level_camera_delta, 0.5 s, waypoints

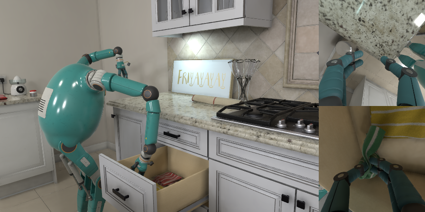R -174 697 1410, -45 86 23, 50 46 -73, 0, tips 0 -15 145, 12 2 145, -12 2 146. L -299 174 2105, 13 99 -6, -31 -2 -95, 40, tips 0 29 145, 12 -28 147, -12 -28 146. Base. Camera 1242, -1 19 98, 100 3 0

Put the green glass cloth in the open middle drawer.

R511512483501500498500t500521490i500486493m500486493 L500500500t500500500i500500500m500500500 B500500500
